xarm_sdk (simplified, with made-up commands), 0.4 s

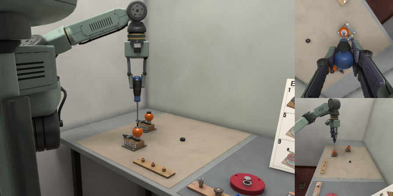R 676 26 253, 0 0 -100, -58 81 0, 29. Camera -93 -492 409, 83 51 -22, 52 -85 0
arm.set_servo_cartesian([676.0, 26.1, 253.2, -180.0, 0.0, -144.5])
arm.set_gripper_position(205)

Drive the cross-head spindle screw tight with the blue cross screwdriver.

arm.set_servo_cartesian([674.5, 28.0, 256.8, -180.0, 0.0, -111.3])
arm.set_gripper_position(142)
